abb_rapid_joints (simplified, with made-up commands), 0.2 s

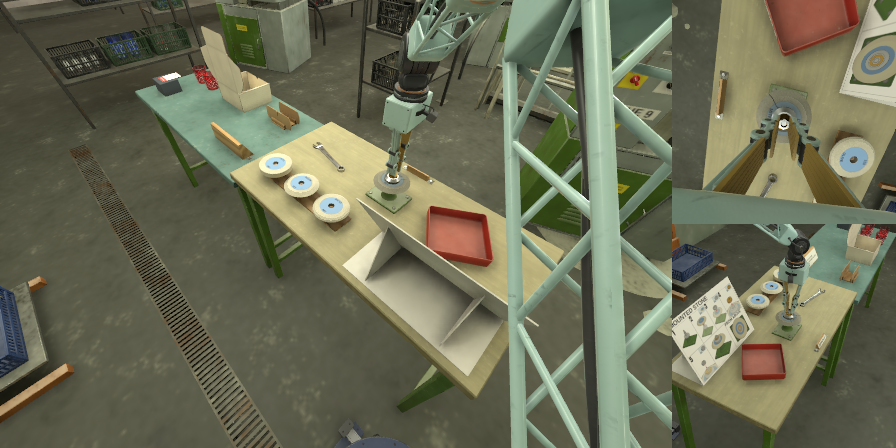R joints -45 48 78 0 53 -51, 685 647 146, 0 1 -100, -100 -9 0, 18. Torso joints 160. Camera 34 265 725, 45 45 -77, 71 -70 0
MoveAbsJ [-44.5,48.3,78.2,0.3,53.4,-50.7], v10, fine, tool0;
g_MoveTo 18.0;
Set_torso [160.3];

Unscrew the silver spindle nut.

MoveAbsJ [-44.6,48.2,78.3,0.0,53.4,-71.9], v10, fine, tool0;
g_MoveTo 10.5;
